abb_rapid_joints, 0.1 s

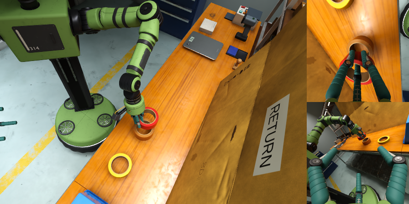R joints 26 27 0 99 -68 86 -57, 470 -117 221, 5 100 -7, 100 -5 2, 102. L joints -48 126 32 107 -91 55 7, 515 350 104, 30 12 -95, -59 -76 -28, 20. Torso joints 737. Camera 850 243 838, -49 23 -84, 27 96 11
T_ROB_R: MoveAbsJ [26.1,27.3,0.1,99.1,-68.1,85.8,-56.6], vmax, fine, tool0;
T_ROB_R: g_MoveTo 101.9;
T_ROB_L: MoveAbsJ [-48.3,125.6,31.7,106.5,-91.5,54.8,6.6], vmax, fine, tool0;
T_ROB_L: g_MoveTo 19.9;
Set_torso [737.0];

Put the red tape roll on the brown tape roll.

T_ROB_R: MoveAbsJ [26.1,27.2,0.1,99.2,-68.0,85.8,-56.6], vmax, fine, tool0;
T_ROB_L: MoveAbsJ [-54.1,130.6,33.4,102.9,-91.5,50.7,8.5], vmax, fine, tool0;
T_ROB_L: g_MoveTo 0.0;
